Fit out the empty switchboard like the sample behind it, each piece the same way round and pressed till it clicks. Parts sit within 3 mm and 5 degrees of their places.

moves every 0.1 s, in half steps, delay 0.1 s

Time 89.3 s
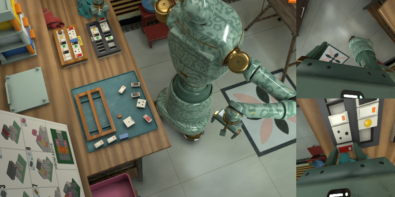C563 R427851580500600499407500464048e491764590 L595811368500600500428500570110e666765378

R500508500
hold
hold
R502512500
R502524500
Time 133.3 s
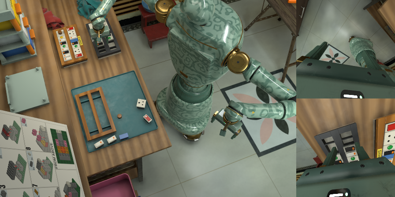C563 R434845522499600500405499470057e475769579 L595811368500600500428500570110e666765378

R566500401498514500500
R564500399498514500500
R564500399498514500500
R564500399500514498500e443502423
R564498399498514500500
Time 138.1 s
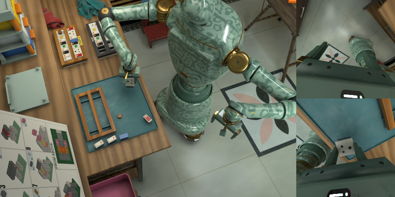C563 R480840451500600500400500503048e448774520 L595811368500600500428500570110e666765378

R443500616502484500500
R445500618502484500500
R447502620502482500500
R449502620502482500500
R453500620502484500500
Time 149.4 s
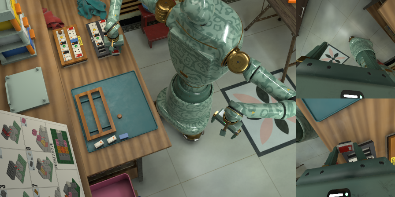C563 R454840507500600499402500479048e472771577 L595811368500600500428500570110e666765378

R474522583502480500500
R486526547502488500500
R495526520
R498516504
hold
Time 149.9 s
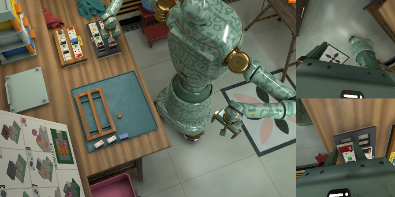C563 R449846525500600500407500464048e483772585 L595811368500600500428500570110e666765378

hold
hold
R500510502498498500500
R500522502
R502526500
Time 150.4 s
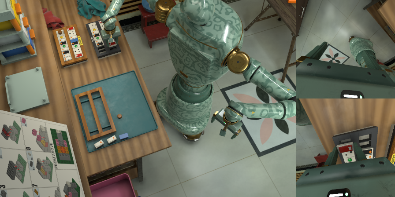C563 R449848525500600500407500463048e483772585 L595811368500600500428500570110e666765378

R502522500
R500512500
R500504500
hold
hold
R502510500
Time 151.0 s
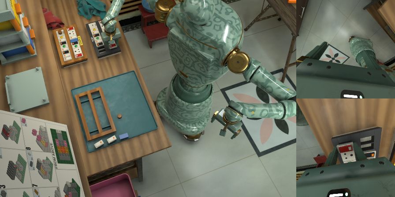C563 R449852525500600499407500463048e482772584 L595811368500600500428500570110e666765378

R502522500
R500528500
R500530500
R500528502
R502524502
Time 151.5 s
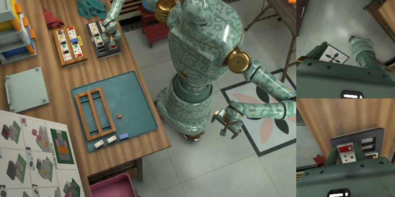C563 R449855525500600500407500463048e480772583 L596811368500600500428500570110e666765378

R500512502
R500500502
R500498500e502506504
hold
hold
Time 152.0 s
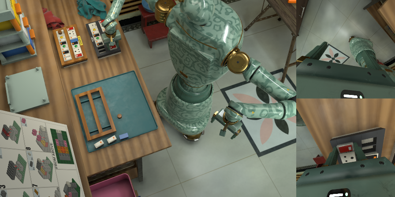C563 R449856525500600499407500463048e481772584 L595811368500600500428500570110e666765378

hold
R500498500500500498510
R500498500500500498509
hold
hold
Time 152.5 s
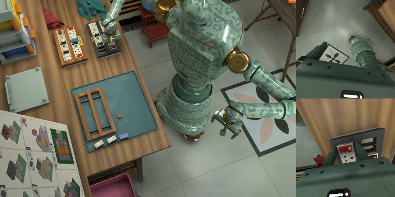C563 R449855525501600499407500463057e481772584 L595811368500600500428500570110e666765378

hold
hold
R502478500
R502458492
R506454460
R509460424
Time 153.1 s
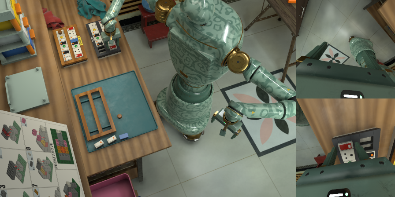C563 R449851524501600499407501463057e482772584 L595811368500600500428500570110e666765378

R512474398500500502500
R515490385500500502485
R517496381
R517498379
R517500379e431488383
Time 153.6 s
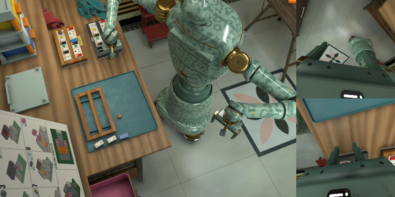C563 R453845495500600500407500463042e464770567 L595811368500600500428500570110e666765378

R515500379e443490379
R513498378
R517498379
R517498379
R515500379
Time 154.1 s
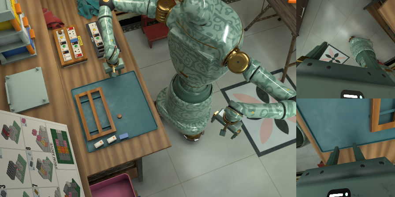C563 R457845465501600500407501463042e449769534 L595811368500600500428500570110e666765378

R515500379
R515498381498500502500
R515498381
R515500381
R513510382
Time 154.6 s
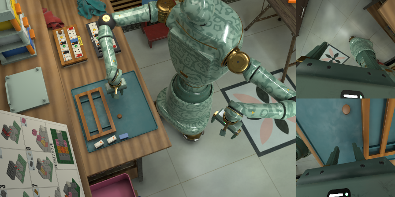C563 R462845429500600500407501463042e451771501 L595811368500600500428500570110e666765378

R513520390
R509536420498498502500
R502548452
R497546482
R496532496
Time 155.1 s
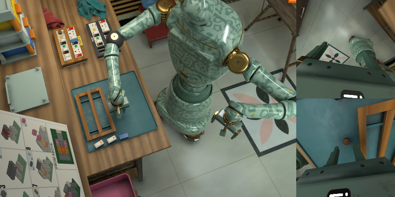C563 R466854407500600500407500463042e462777477 L595811368500600500428500570110e666765378

R496514502
R498504502
hold
hold
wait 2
R500510500
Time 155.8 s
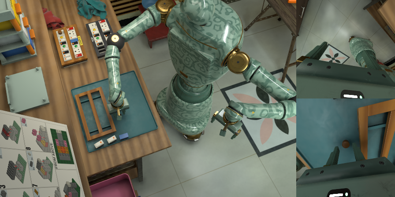C563 R465857407500600500407500463042e462780476 L595811368500600500428500570110e666765378

R498522500502502500500
R500526500
R502524500500500500500
R500514502
hold
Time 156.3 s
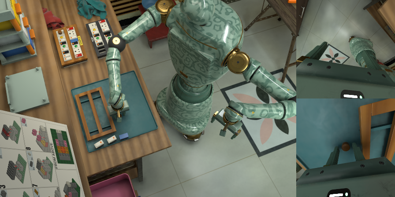C563 R465862407500600501407500463042e464783475 L595811368500600500428500570110e666765378

hold
R500500500500500500472
hold
hold
hold
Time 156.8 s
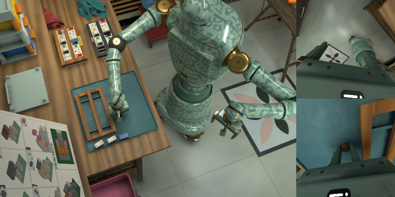C563 R465863407500600500407500463025e464783475 L595811368500600500428500570110e666765378

hold
hold
R500476502
R500452502
R500430506
R497420518
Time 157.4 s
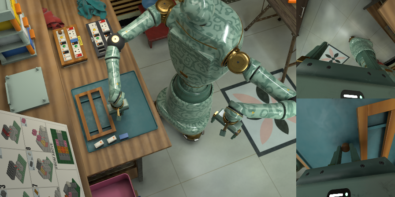C563 R465856407500600500407500463025e463780476 L595811368500600500428500570110e666765378

R484428551
R472446585
R465470609
R463490619
R463500623
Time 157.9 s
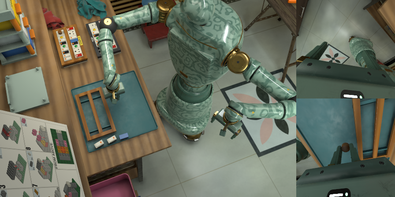C563 R458842426499600500407499463025e453769493 L595811368500600500428500570110e666765378

R463502623
R463502623
R463502625
R461500622
R461500622
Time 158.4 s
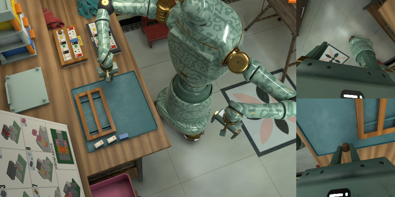C563 R448842459500600499407499463025e448768526 L595811368500600500428500570110e666765378

R463502623
R463502623
R461500622502500498500
R461500622
R463502623
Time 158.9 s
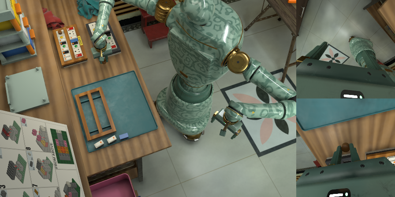C563 R438842491500600499407500463025e457768556 L595811368500600500428500570110e666765378

R463500623
R463500623
R463500621502502500500
R463500621
R461500620e544510538
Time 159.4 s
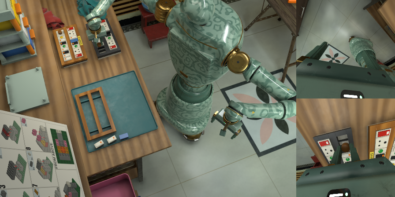C563 R427842523500600499407500464025e472771576 L595811368500600500428500570110e666765378

R463500621e537510532
R463500619e529508525
R463500621e519502515
R463502619502500500500e512500509
R468510601e502500502
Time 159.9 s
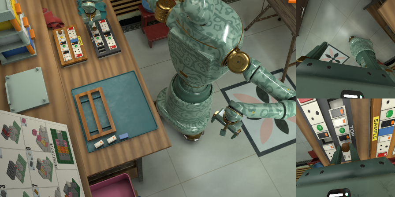C563 R417842556500600499407500464025e482773584 L595811368500600500428500570110e666765378

R475516579e494502498
R484520547
R493520518
R498512502
R500504500
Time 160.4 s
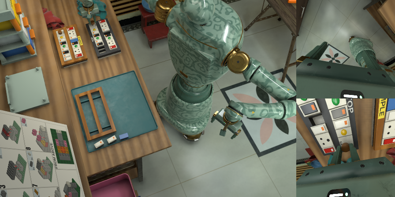C563 R412847570500600500407500464025e481773584 L595811368500600500428500570110e666765378

R500500500
hold
R500500500
R496506498498500498500
R494512498
R496516498
R500516500
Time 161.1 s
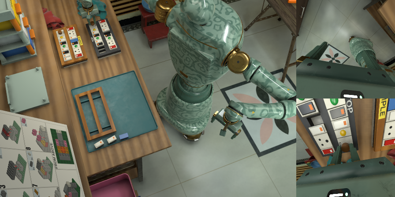C563 R411849570501600500407501464025e479773582 L595811368500600500428500570110e666765378

hold
R500506500
hold
hold
R500506500
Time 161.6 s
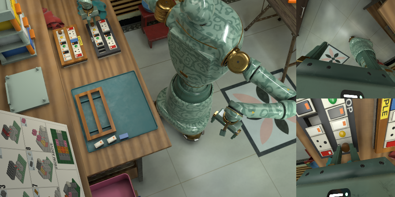C563 R411851570501600500407501464025e479773582 L595811368500600500428500570110e666765378

R500514500
R500516500
R500520500
R500522500
hold
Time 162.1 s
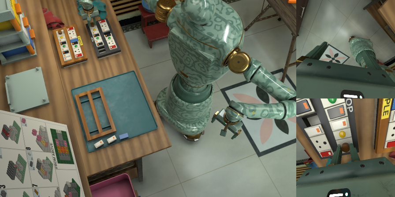C563 R411852570500600500407500464025e478773582 L596811368500600500428500570110e666765378

R500512500
R500500500
R500498500
hold
hold
